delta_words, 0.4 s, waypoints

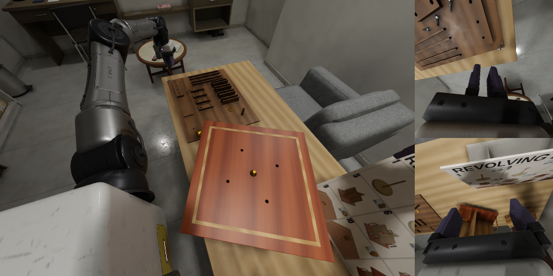R 440 275 87, 0 100 0, 33 0 -95, 94. L -209 457 786, 15 99 1, -97 15 20, 17. Base. Head 71 58. Camera 575, 0 85 53, 100 0 0

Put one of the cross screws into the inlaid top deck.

R right 0 L left 32 down 63 away 6 cw 5 tipleft 9 B500500500
